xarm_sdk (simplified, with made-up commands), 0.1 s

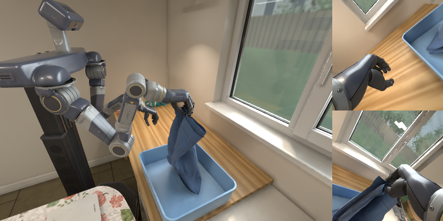R 568 -236 1245, 45 8 -89, 88 15 46, 0, tips 14 37 125, 22 51 126, 5 52 126, -13 47 122, -28 49 109. L 414 66 1002, 0 0 -100, -94 -34 0, 25, tips 15 -27 125, 21 -67 125, 4 -67 125, -13 -67 122, -28 -70 109. Base. Camera 438 -789 1542, 7 88 -46, 100 -8 0
right.set_servo_cartesian([568.2, -236.2, 1244.7, 152.9, 0.0, 99.6])
right.set_gripper_position(0)
right.move_thumb(13.8, 36.8, 124.6)
right.move_index(21.8, 51.4, 126.0)
right.move_middle(4.6, 51.5, 126.5)
right.move_ring(-12.6, 47.3, 122.0)
right.move_little(-27.9, 49.4, 109.0)
left.set_servo_cartesian([413.6, 66.3, 1002.3, -179.8, 0.0, -70.4])
left.set_gripper_position(226)
left.move_thumb(15.2, -26.7, 124.6)
left.move_index(20.9, -67.0, 125.1)
left.move_middle(4.2, -67.4, 125.2)
left.move_ring(-12.9, -67.3, 121.8)
left.move_little(-28.0, -69.7, 109.0)
base.move(0.0, 0.0, 0.0)

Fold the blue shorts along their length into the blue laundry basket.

right.set_servo_cartesian([568.0, -236.1, 1245.4, 152.9, 0.0, 99.6])
right.move_thumb(18.5, 68.1, 110.0)
right.move_index(18.7, 31.5, 116.6)
right.move_middle(4.9, 41.6, 121.1)
right.move_ring(-12.6, 47.0, 121.8)
right.move_little(-27.8, 49.3, 109.0)
left.set_servo_cartesian([413.5, 66.5, 1002.4, -179.8, 0.0, -70.4])
left.set_gripper_position(223)
left.move_thumb(15.3, -26.6, 124.6)
left.move_index(21.2, -66.3, 125.1)
left.move_middle(4.3, -67.5, 125.2)
left.move_ring(-12.9, -67.4, 121.7)
left.move_little(-28.0, -69.8, 109.0)
base.move(-0.1, -0.1, 0.0)
